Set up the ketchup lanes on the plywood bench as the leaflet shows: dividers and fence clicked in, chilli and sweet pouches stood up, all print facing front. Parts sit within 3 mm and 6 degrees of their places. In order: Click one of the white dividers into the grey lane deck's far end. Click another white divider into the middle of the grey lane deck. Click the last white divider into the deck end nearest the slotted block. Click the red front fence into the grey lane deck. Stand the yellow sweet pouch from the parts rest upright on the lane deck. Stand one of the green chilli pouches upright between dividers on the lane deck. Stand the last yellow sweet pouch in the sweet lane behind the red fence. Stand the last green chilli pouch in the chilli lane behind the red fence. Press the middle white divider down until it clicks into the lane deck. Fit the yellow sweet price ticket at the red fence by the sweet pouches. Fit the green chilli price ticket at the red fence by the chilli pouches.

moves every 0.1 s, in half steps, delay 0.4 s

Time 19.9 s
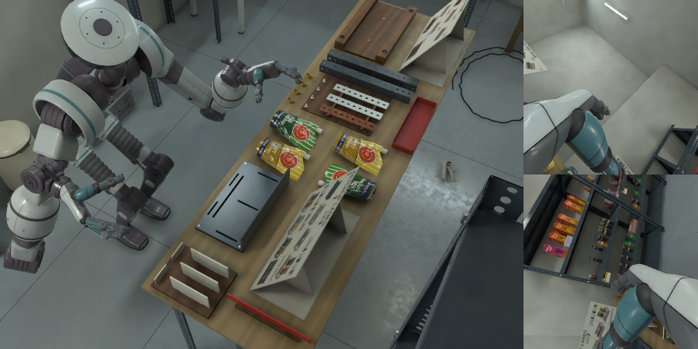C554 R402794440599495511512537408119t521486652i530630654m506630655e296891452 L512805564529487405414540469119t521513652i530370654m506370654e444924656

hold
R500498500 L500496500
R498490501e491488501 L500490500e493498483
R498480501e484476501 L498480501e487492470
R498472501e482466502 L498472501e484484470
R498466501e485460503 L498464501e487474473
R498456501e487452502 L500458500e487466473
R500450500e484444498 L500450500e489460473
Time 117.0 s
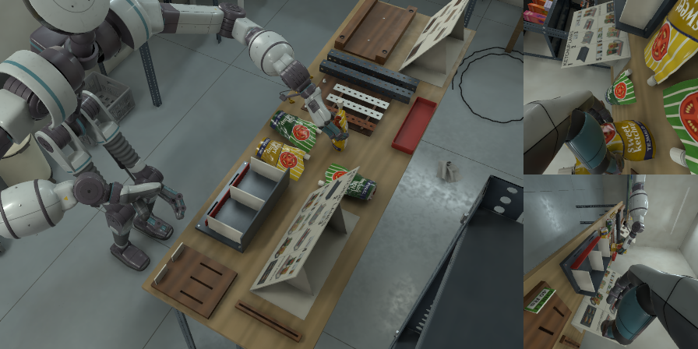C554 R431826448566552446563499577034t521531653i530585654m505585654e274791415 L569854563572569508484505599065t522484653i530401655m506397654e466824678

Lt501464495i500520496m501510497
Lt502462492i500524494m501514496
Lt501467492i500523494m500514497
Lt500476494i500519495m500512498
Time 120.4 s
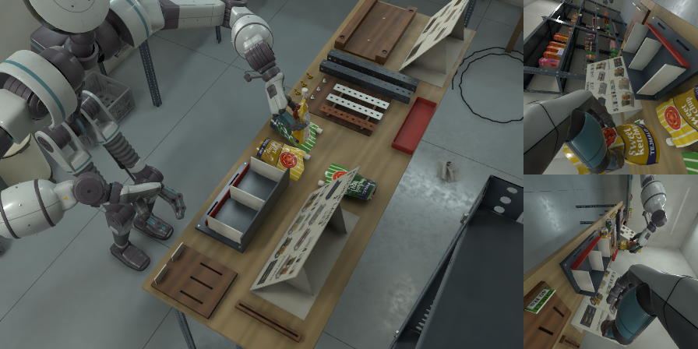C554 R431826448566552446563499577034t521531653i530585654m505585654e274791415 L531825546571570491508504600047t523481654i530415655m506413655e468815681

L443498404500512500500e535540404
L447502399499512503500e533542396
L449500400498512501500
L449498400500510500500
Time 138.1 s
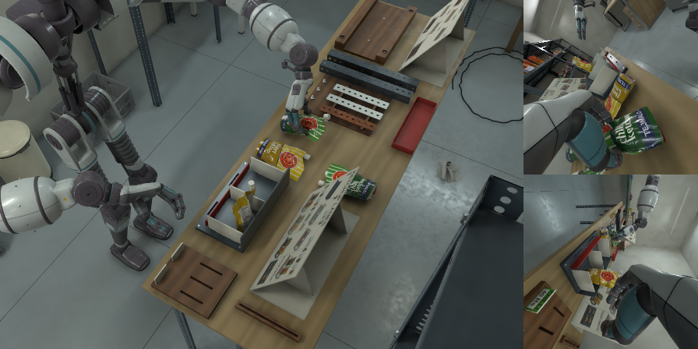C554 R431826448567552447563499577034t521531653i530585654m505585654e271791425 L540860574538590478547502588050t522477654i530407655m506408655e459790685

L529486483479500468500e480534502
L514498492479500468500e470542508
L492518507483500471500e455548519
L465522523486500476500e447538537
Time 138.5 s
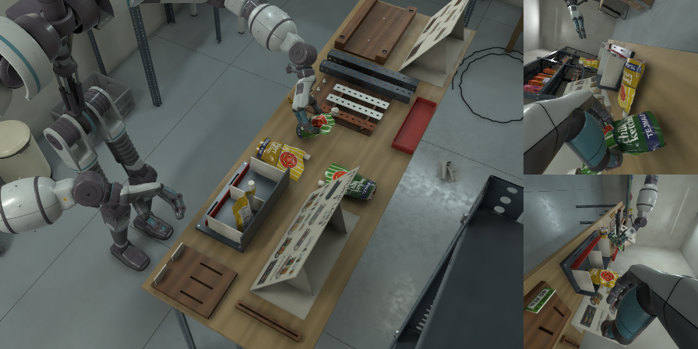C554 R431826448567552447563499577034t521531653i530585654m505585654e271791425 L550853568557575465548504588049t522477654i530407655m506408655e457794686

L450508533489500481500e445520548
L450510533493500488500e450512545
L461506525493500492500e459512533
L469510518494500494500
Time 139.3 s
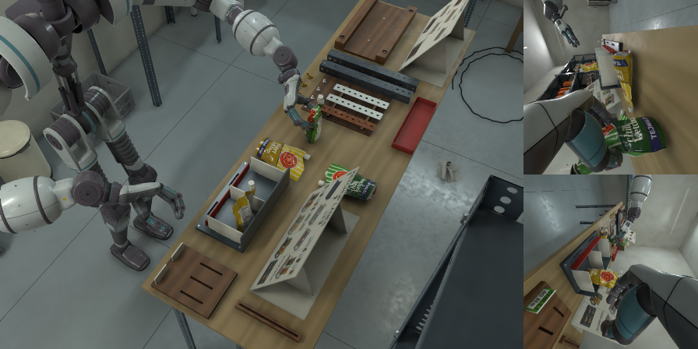C554 R431826448567552447563499578034t521531653i530585654m505585654e271791425 L545853572576545453550506587049t522477654i530407655m506409655e441805696

L493500504
hold
hold
hold
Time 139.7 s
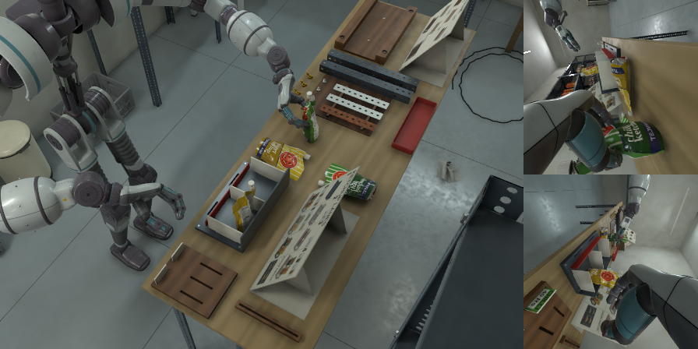C554 R431826448567552447563499578034t521531653i530585654m505585654e271791425 L540854575578541452550506586049t521477654i530408655m506409655e435808700

hold
L510500501500500504500
L522500499501500509500
L529500497501500509500e526490485
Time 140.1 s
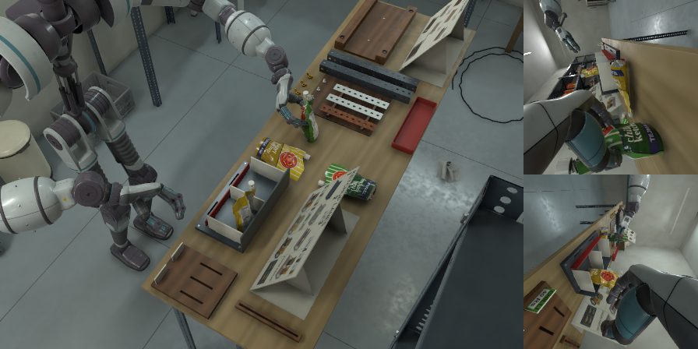C554 R431826448567552447563499577034t521531653i530585654m505585654e271791425 L539854575578541452550506586048t521477654i530408655m506409655e434808700

L526502497501500509500
L516502500501500506500
L509500499
hold
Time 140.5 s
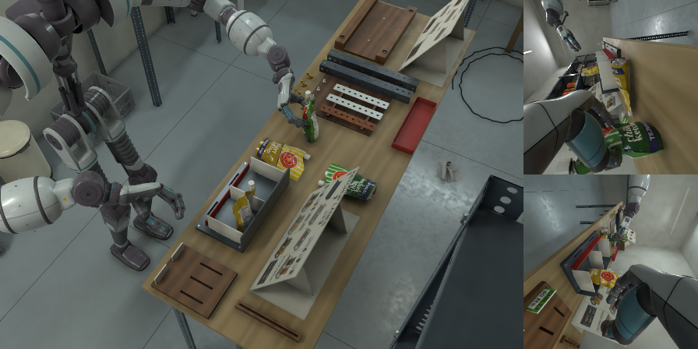C554 R431826448567552447563499577034t521531653i530585654m505585654e271791425 L541854575577542452550507586048t521477654i530408655m506409655e435808699

hold
hold
hold
Le493516495
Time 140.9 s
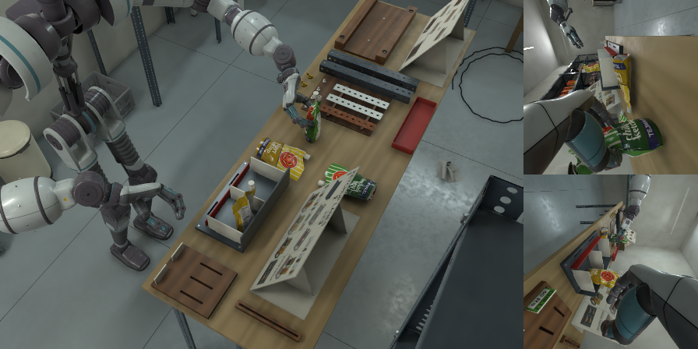C554 R431826448566552447563499577034t521531653i530585654m505585654e271791425 L545854575575546452550509586048t521476654i530408655m506409655e439807697

Le484534488
Le478546482
Le476548479
Le477550476
Le476550474
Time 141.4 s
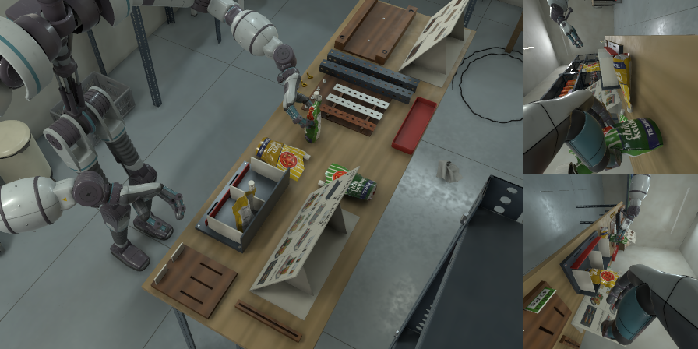C554 R431826448567552447563499577034t521531653i530585654m505585654e271791425 L545854575575546452550509586048t521476654i530408655m506409655e438807697

L502504499t500496500i500501500m500502500e479546475
L502504499t500508502i500489502m500490501e487528482
L502508499t500527501i500475501m500473501
Lt501531499i500470499m500470500
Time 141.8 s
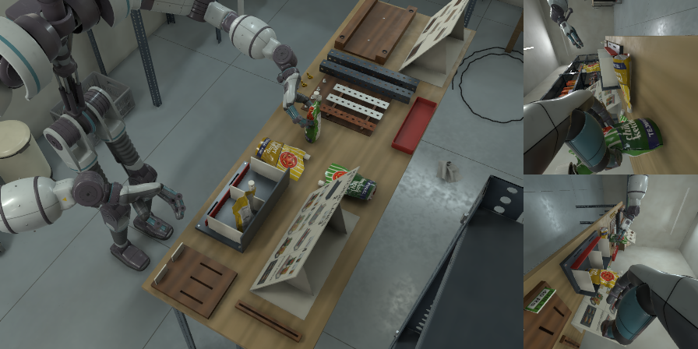C554 R431826448567552447563499577034t521531653i530585654m505585654e271791425 L545854575575546452550509586048t521476654i530408655m506409655e433817693

Lt501530496i500474497m500471498
L500498500t500515496m500484498
L500496500t500506498
hold
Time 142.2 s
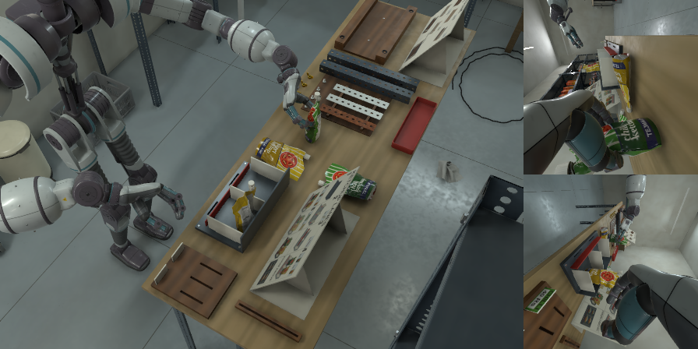C554 R431826448567552447563499577034t521531653i530585654m505585654e271791425 L545855575575546452550509586070t521487655i530396657m506398656e430823689

hold
L500500500
hold
hold
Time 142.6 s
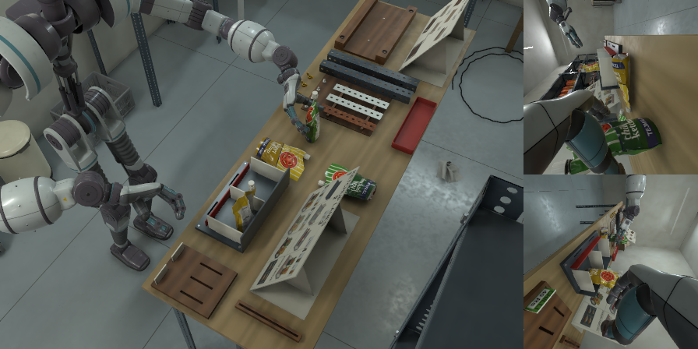C554 R431826448567552447563499577034t521531653i530585654m505585654e271791425 L545855575575546452550509586119t522514652i530371654m506370655e430823689

hold
hold
hold
hold
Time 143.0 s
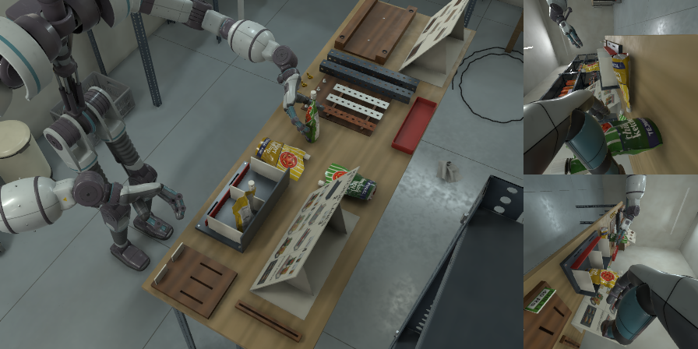C554 R431826448567552447563499577034t521531653i530585654m505585654e271791425 L545855575575546452550509586119t522514652i530371654m506370655e430823689

hold
hold
hold
hold
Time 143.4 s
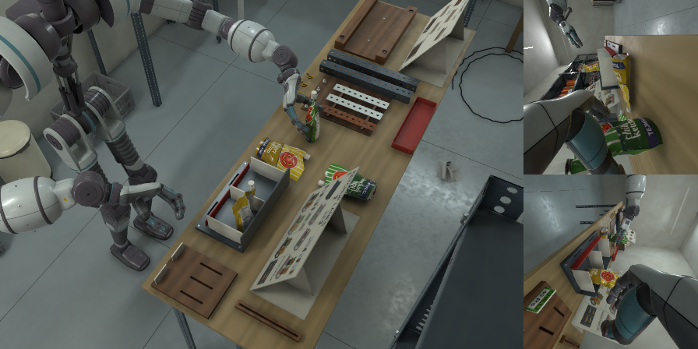C554 R431826448567552447563499577034t521531653i530585654m505585654e271791425 L545855575575546452550509586119t522514652i530371654m506370655e430823689

hold
hold
hold
hold
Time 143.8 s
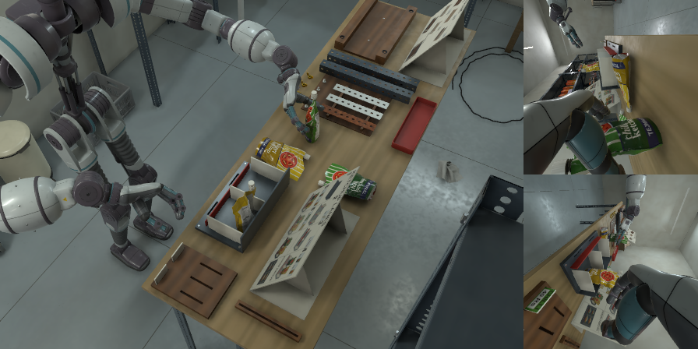C554 R431826448567552447563499577034t521531653i530585654m505585654e271791425 L545855575575546452550509586119t522514652i530371654m506370655e430823689

hold
L500498500501498502500
L499498498502494503500
L501498497503488505500
L501498497502484508500
L499498498504480511500
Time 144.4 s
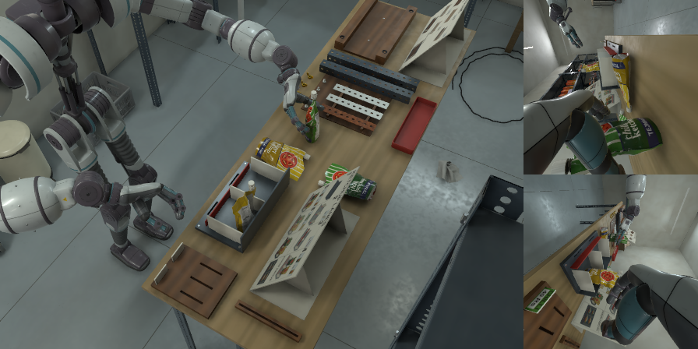C554 R431826448567552447563499577034t521531653i530585654m505585654e271791425 L545855575575546452550509586119t522514652i530371654m506370655e430823689

L498498497504476511500
L498498497505474513500
L497498495505474513500
L499496494505474513500
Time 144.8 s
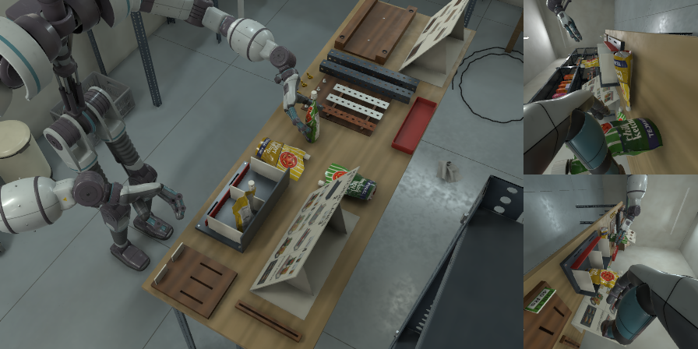C554 R431826448567552447563499577034t521531653i530585654m505585654e271791425 L545855575576550459543509590119t522514652i530371654m506370655e432820692

L498498492505474513500
L499498494505474513500
L500496496504476511500
L500498496503480510500
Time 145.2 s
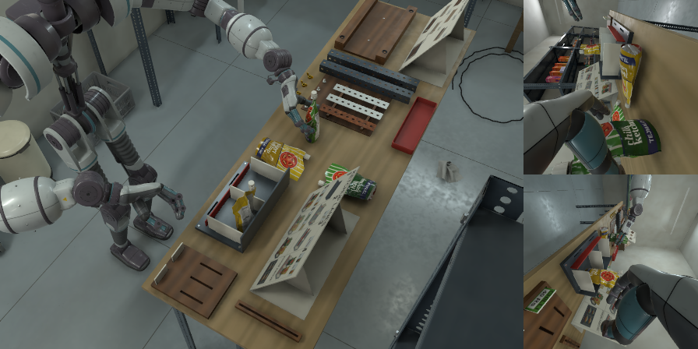C554 R431826448566552446563499577034t521531653i530585654m505585654e271791425 L545855575578557472527509596119t522514652i530371654m506370655e437811696

L499500498504482507500
L497500499503486505500
L497498499502492503500
L497500499
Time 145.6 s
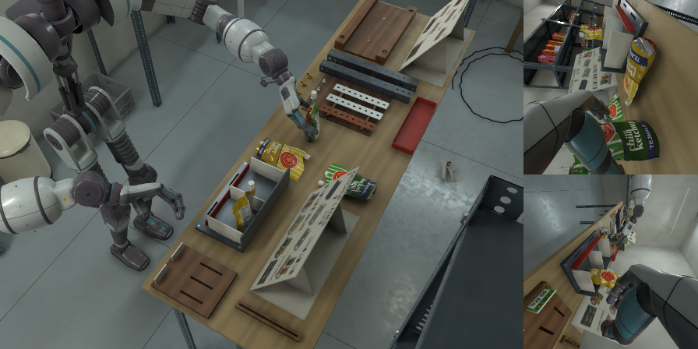C554 R431826448567552447563499577034t521531653i530585654m505585654e271791425 L545855574575565490507507599119t522514652i530371654m506370655e435818690

L497500499
hold
L498500501
hold
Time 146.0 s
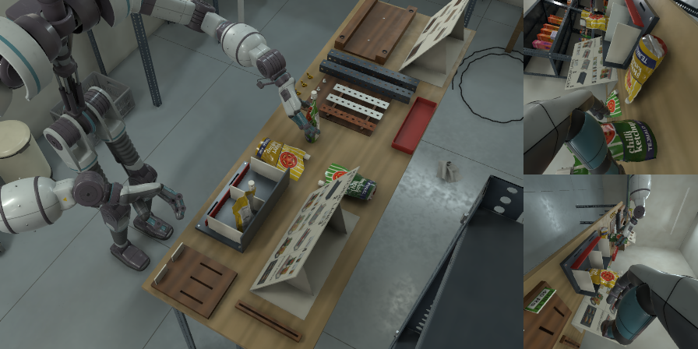C554 R431826448567552447563499577034t521531653i530585654m505585654e271791425 L544855574573568498497506600119t522514652i530370654m506370655e433824686

hold
hold
hold
hold
hold
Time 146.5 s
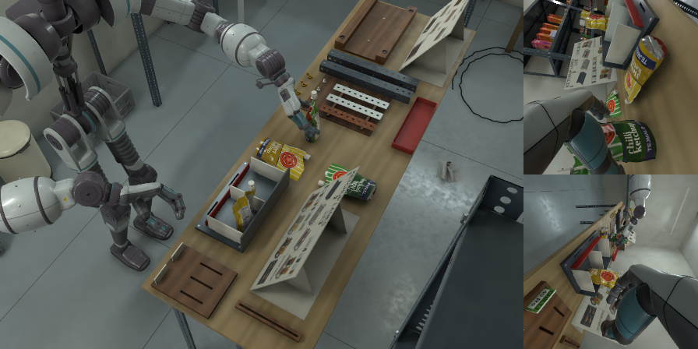C554 R431826448567552447563499577034t521531653i530585654m505585654e271791425 L544855574573568499497505600119t522514652i530371654m506370655e433824686

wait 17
Lt500497501i500502501
L499500503501498502500t500490502i500507501m500504500
Lt500487502i500510501m500507500
Lt500486501i500510500m500510500
Lt499489500m500511500
Lt499490500i500505499m500511500
Lt500490500i500507500m500511500
Lt500489500i500510500m500511500
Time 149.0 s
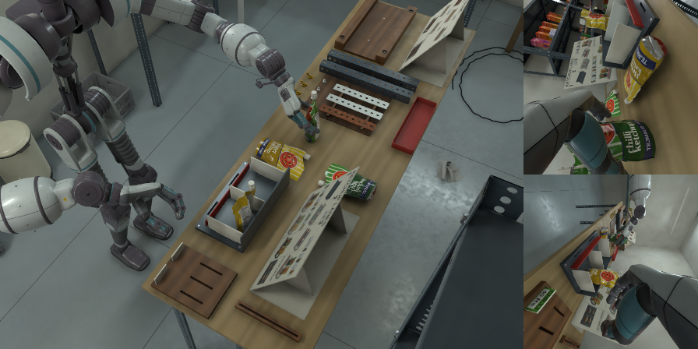C554 R431826448567552447563499577034t521531653i530585654m505585654e271791425 L544855574572569499496505600110t522506653i530378656m506373655e433824686

Lt500490500i500511500m500511500
Lt500491500i500511500m500512500
Lt500492500i500511500m500512500
Lt500503500i500512500m500512500
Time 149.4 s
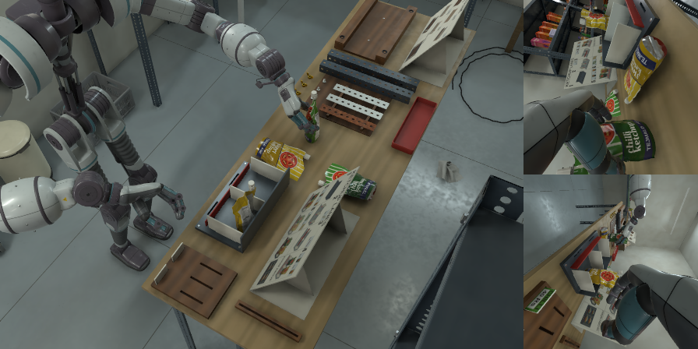C554 R431826448567552447563499577034t521531653i530585654m505585654e271791425 L544855574572569499496505600082t521491654i530388655m506389655e433824686

Lt500496499i500503499m500502499
Lt500480497i500510498m500506498
Lt501464494i500517497m501510497
Lt502463492i499522496m501514497
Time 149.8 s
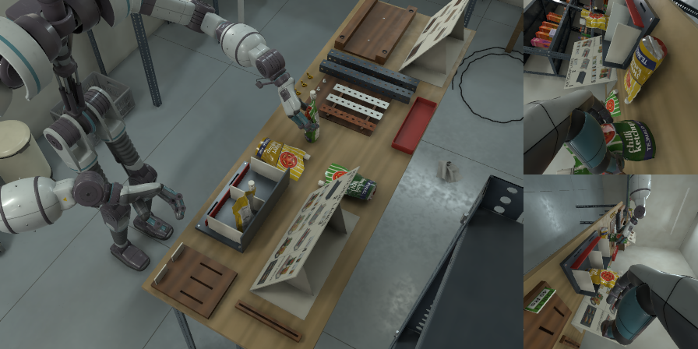C554 R431826448567552447563499577034t521531653i530585654m505585654e271791425 L544855574572569499496505600067t522485654i530399655m506398655e433824686

Lt501468492i499522496m501515498
Lt500476494m500513498
Lt499484496i500514497
Lt498490498i500509498m500508499
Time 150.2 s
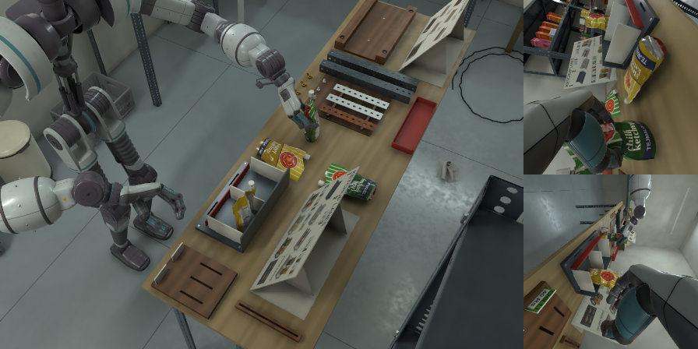C554 R431826448567552447563499577034t521531653i530585654m505585654e271791425 L544855574572569499496505600046t524472652i530409654m506404654e433824686

Lt498495499i500506499m500505500
Lt498497500i500504500
Lt498496500i500503500m500504500
Lt498495500i500503500m500503500
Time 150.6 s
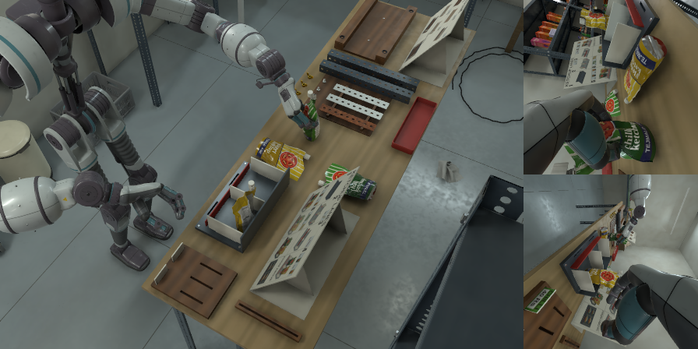C554 R431826448567552447563499577034t521531653i530585654m505585654e271791425 L544855574572569499496505600031t525465652i530416653m506412653e433824686

Lt498494499i500503500
Lt498493499
Lt499493499
Li500503499
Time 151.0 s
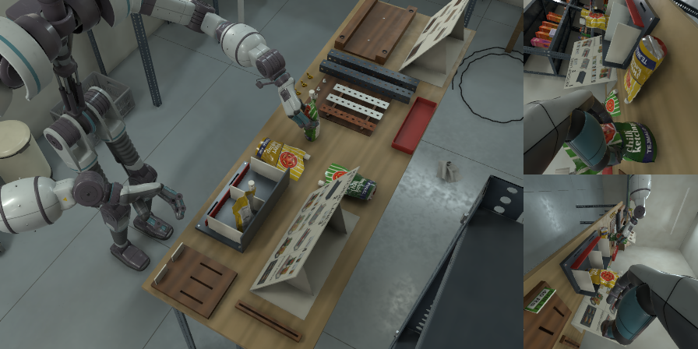C554 R431826448567552447563499577034t521531653i530585654m505585654e271791425 L544855574572569499496505600042t523475654i530413655m506411655e433824686

Lt499493499
Lm500504499
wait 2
L500484500
L499466498500502500500
L494442490500504500500t498492499
L485428478500506500500i500503500
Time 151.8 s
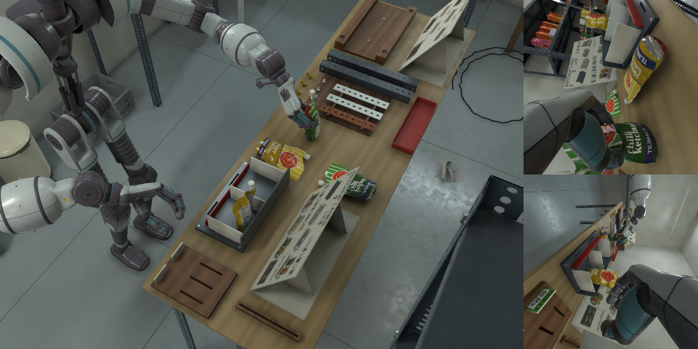C554 R431826448567552447563499577034t521531653i530585654m505585654e271791425 L544855574572569499496505600048t523479654i530411655m505410655e433824686

L474414462500508500500
L464414449501510502500
L455426434499514503500
L446444422499518503500
